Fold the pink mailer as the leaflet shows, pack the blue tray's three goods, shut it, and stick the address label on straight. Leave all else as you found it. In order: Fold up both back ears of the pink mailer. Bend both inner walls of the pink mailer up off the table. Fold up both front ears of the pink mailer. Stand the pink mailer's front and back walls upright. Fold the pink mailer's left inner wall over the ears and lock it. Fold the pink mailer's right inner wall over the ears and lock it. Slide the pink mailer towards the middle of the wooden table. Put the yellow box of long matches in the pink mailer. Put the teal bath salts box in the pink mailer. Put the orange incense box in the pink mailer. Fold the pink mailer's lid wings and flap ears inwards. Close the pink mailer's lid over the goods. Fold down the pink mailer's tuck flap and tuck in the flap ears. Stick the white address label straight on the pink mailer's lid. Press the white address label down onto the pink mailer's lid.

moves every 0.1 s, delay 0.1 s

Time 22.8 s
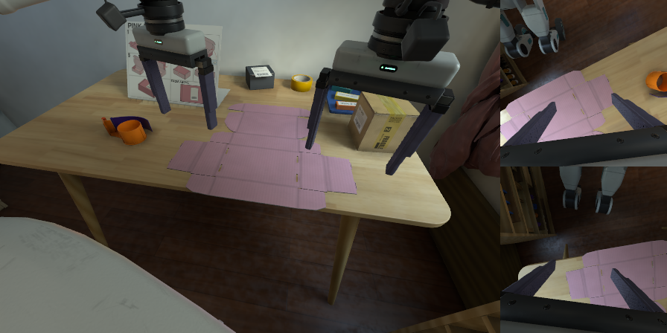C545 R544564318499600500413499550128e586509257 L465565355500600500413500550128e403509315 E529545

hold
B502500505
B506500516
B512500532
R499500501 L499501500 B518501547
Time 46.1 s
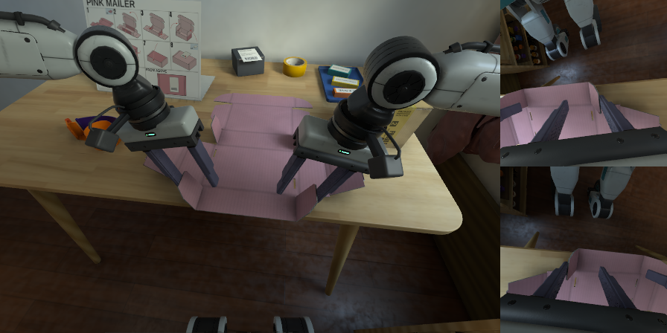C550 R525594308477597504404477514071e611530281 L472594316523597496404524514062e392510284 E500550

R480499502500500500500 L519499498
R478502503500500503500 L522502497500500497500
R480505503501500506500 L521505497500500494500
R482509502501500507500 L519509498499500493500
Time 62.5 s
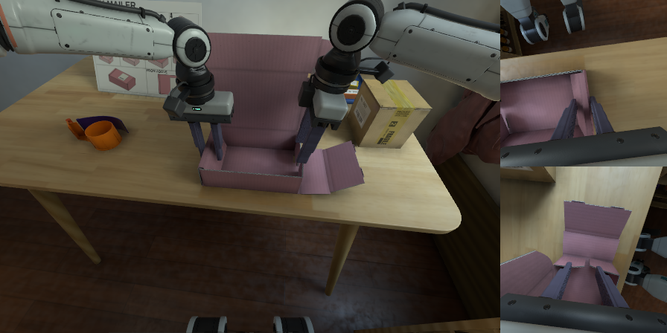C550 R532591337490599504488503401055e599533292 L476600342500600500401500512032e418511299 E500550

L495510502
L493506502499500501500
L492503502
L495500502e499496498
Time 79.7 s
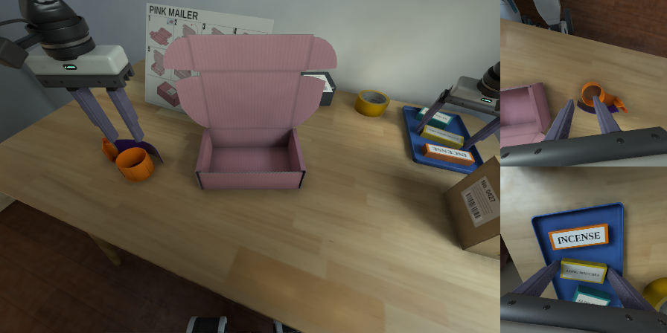C550 R643604361513598517421500561112e615537277 L434576334500600500400500502044e387503275 E500550

hold
R500500500500500500497
hold
R500500500500500500497
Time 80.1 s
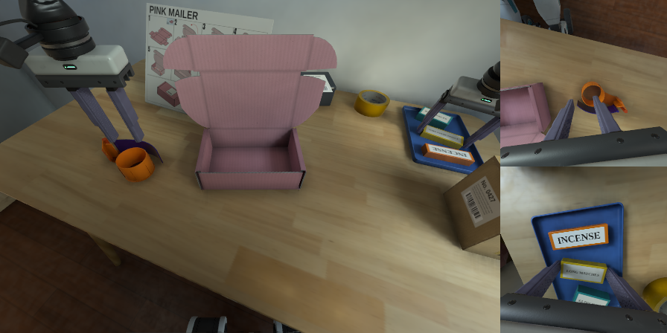C550 R643604361513598517421500561105e615537277 L434576334500600500400500502044e387503275 E500550

hold
R500500500500500500497
hold
R500500500500500500497
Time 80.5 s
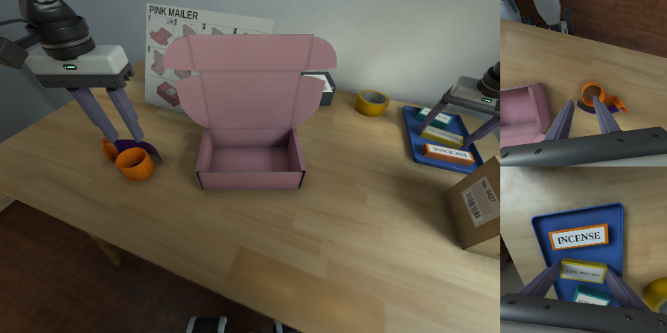C550 R643604361513598517421500561099e615537277 L434576334500600500400500502044e387503275 E500550

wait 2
R500498500
R500487500
R500474500
R499463497e501481500
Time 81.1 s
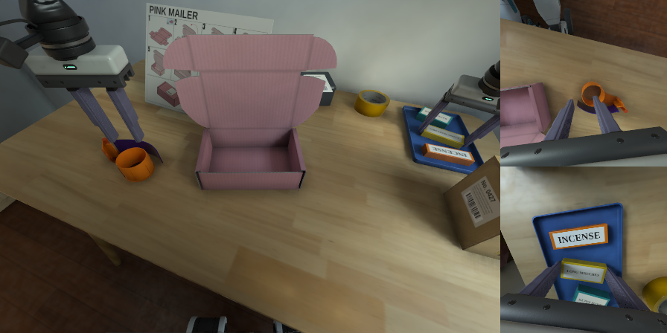C550 R643600361513598517421500561098e615535277 L434576334500600500400500502044e387503275 E500550

R497459495e503479496
R497462494
R497472494
R498486496499500500500
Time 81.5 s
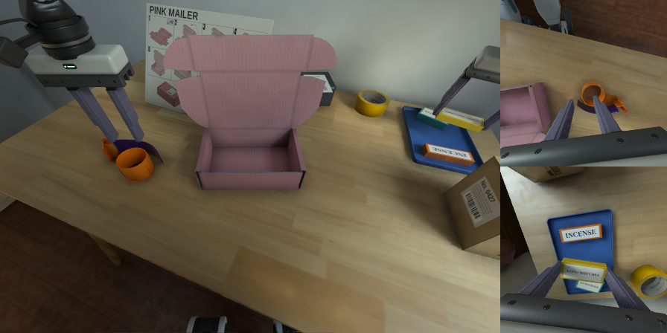C550 R642585360513598517421500561098e616529276 L435576334500600500400500502044e387503276 E500550

hold
hold
L500500500
R497500500
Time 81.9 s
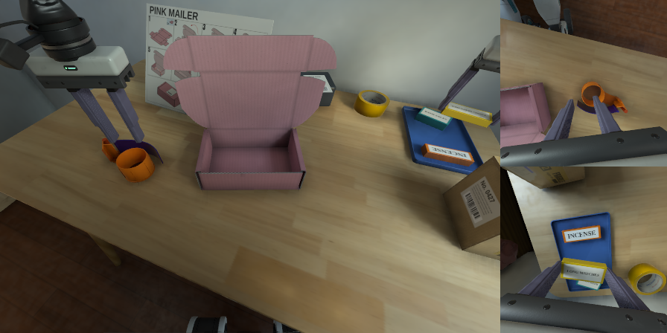C550 R642582359513598516421500561098e616527275 L434576334500600500400500502044e387503276 E500550

R484500495500498500500
R469499488500495500500
R456499483500493500500
R447499480500492501500e514500481
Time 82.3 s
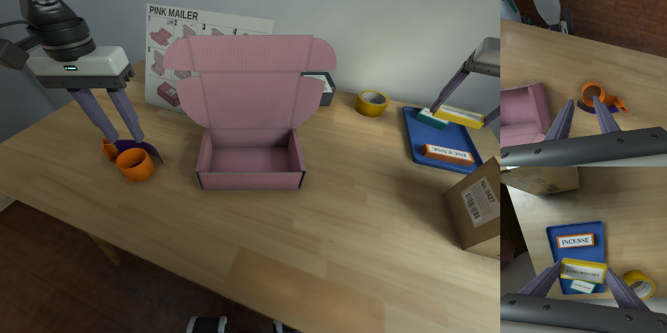C550 R632582356512598517418500557098e620528271 L434576334500600500400500502044e387503276 E500550

R443499479500491501500e510497485
R443498478499491501500
R442499478499491501500
R442499478499491501500
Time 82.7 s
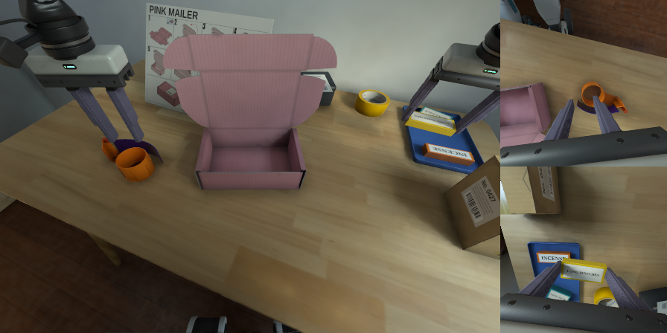C550 R608580347510598519411500545098e624527264 L434576334500600500400500502044e387503275 E500550

R442499478499491501500
R442499479500491501500
R442499480500491501500e491495512
R441499482499491501500e486493518
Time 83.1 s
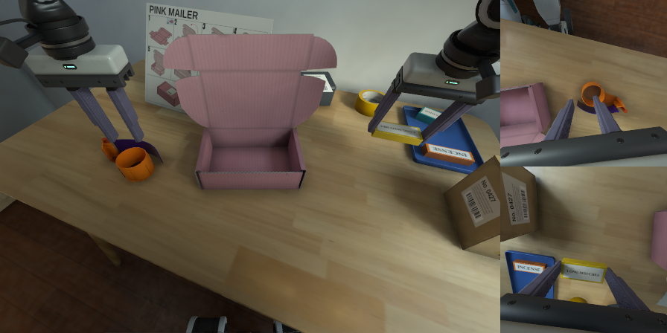C550 R582580338507598520406500533098e624527266 L434576334500600500400500502044e387503276 E500550

R441499486499493501500e481493523
R440500489499494501500e475492527
R440500492500494500500e470491529
R440500493500494500500
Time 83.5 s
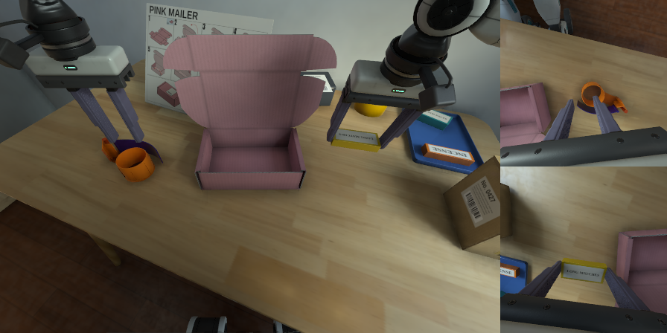C550 R556580333505598520403500523098e615524276 L434576334500600500400500502044e387503276 E500550

R439500494500494501500
R439500495500494501500
R440500495500494501500
R440500495500494501500e454493521
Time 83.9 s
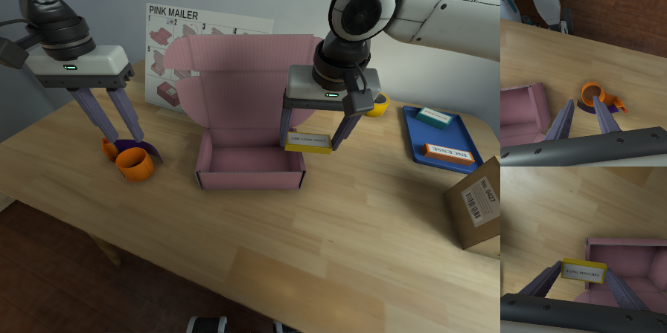C550 R529580331504598521401501514098e599522289 L434576334500600500400500502044e387503276 E500550

R440500495500494501500e451494518
R441501495500494500500e451496514
R445507495500494501500
R453514496501495501500
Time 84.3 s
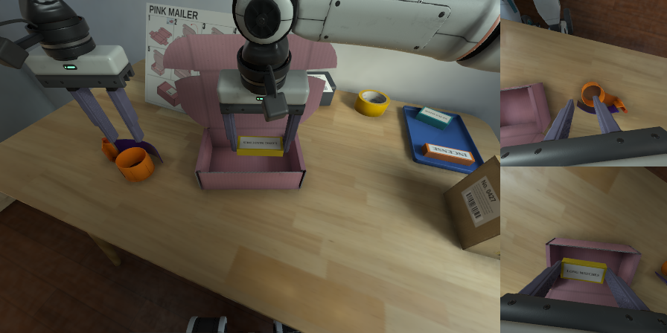C550 R503580329502598520400501505098e577519298 L434576334500600500400500502044e387503275 E500550

R472529498
R490540499500499501500
R499539500
R500532500e500514502
